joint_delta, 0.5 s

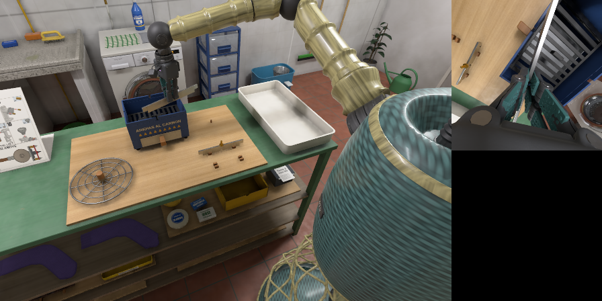R joints 129 53 47 95 -68 -80 -25, 764 -408 217, -1 0 -100, 83 -56 -1, 6. Torso joints 638. Base. Camera 360 395 748, 16 -70 -69, -98 -22 1

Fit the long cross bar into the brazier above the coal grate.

R444411496363542528642494 B500500500
